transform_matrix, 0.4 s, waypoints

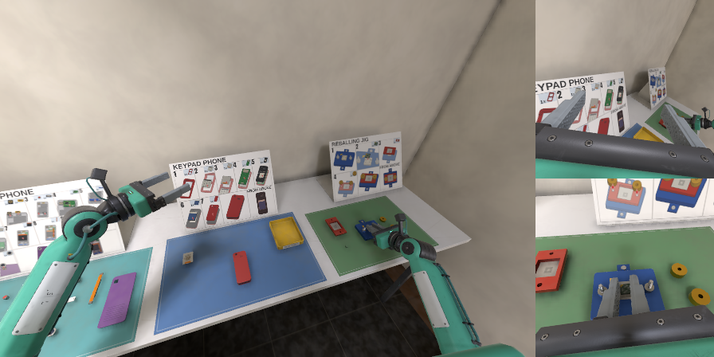R 583 -519 856, 86 5 -51, 14 -98 14, 15. L 604 196 1167, 68 -73 -7, -72 -68 14, 110. Base. Camera 139 -12 1526, 77 -11 -63, -14 -99 0
right matrix: 0.494 0.143 0.858 0.583 0.194 -0.980 0.051 -0.519 0.848 0.141 -0.512 0.856; gripper: 0.015
left matrix: 0.150 -0.718 0.680 0.604 0.043 -0.682 -0.730 0.196 0.988 0.139 -0.071 1.167; gripper: 0.110
base: 0.000 0.000 0.000

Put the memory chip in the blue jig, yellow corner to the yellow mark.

right matrix: 0.495 0.142 0.857 0.583 0.194 -0.980 0.051 -0.519 0.847 0.141 -0.512 0.856; gripper: 0.030
left matrix: 0.149 -0.718 0.680 0.604 0.043 -0.682 -0.730 0.196 0.988 0.138 -0.071 1.167
